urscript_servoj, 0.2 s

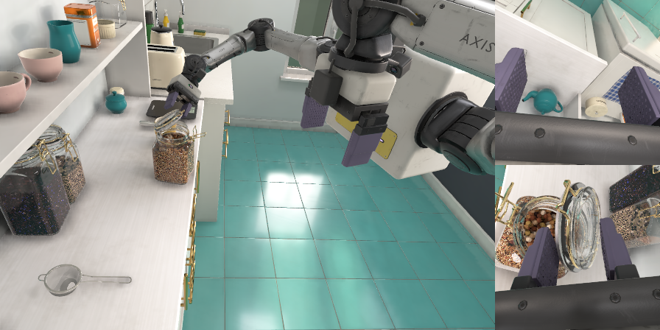R joints 77 85 -93 110 -38 29 -119, 486 -372 231, 52 71 -47, 73 -8 68, 43. L joints 131 51 -101 118 123 -97 67, 391 221 465, 0 0 -100, 0 100 0, 94. Torso joints 538. Base. Camera 677 516 673, -38 -72 -58, -91 39 11
servoj([1.3436, 1.4857, -1.6302, 1.9226, -0.6708, 0.5078, -2.0781]) # right
rq_move(138) # right
servoj([2.2932, 0.8887, -1.7683, 2.0634, 2.1409, -1.6868, 1.1628]) # left
rq_move(0) # left
set_torso([0.538])
set_base([0.000, 0.000, 0.0000])

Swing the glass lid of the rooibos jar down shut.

servoj([1.2917, 1.4998, -1.6174, 1.9621, -0.6501, 0.4700, -2.3366]) # right
rq_move(146) # right
